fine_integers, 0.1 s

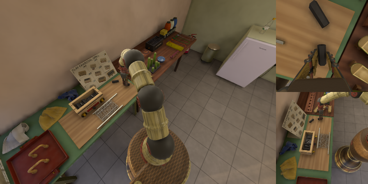R 690 -262 47, 0 0 -100, 50 -87 -1, 29. Base. Camera 36 140 954, 43 -38 -82, -66 -76 0
69003,-26179,4655,-30300,-8121,43,2894,0,0,0

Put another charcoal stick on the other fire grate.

69127,-25012,7315,-30455,-7950,91,2325,-6,-16,0
